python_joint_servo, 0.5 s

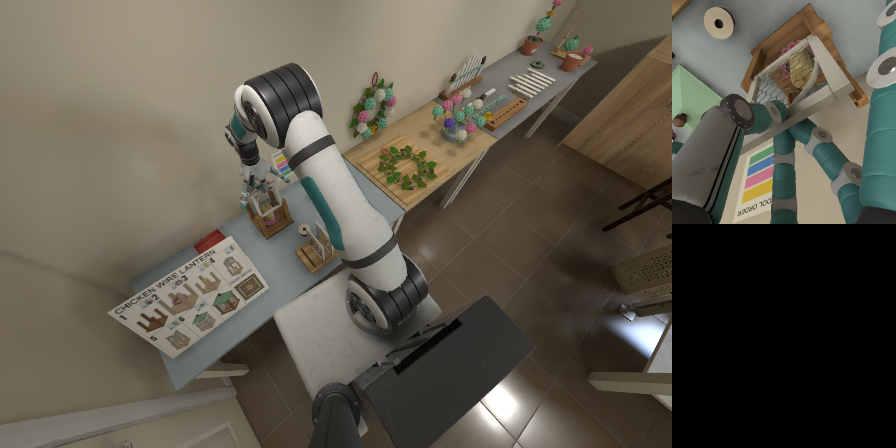R joints -7 45 89 0 45 -1, 652 75 315, 0 0 -100, 99 13 0, 4, tips 0 -10 146, 98 -32 141, 6 8 146, -6 9 146, -94 -30 144. Torso joints 897. Base. Camera 0 152 1067, 43 -27 -86, -53 -85 0
arm.servo_j([-0.122, 0.793, 1.557, 0.005, 0.788, -0.015])
arm.gripper.move(0.004)
arm.move_thumb(0.000, -0.010, 0.146)
arm.move_index(0.098, -0.032, 0.141)
arm.move_middle(0.006, 0.008, 0.146)
arm.move_ring(-0.006, 0.009, 0.146)
arm.move_little(-0.094, -0.030, 0.144)
torso.move(0.897)
base.move(0.000, 0.000, 0.000)

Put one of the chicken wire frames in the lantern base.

arm.servo_j([-0.123, 0.998, 1.494, 0.007, 0.643, -0.016])
arm.gripper.move(0.002)
arm.move_thumb(0.000, 0.011, 0.133)
arm.move_index(0.100, -0.033, 0.140)
arm.move_middle(-0.005, -0.007, 0.134)
arm.move_ring(0.005, -0.006, 0.135)
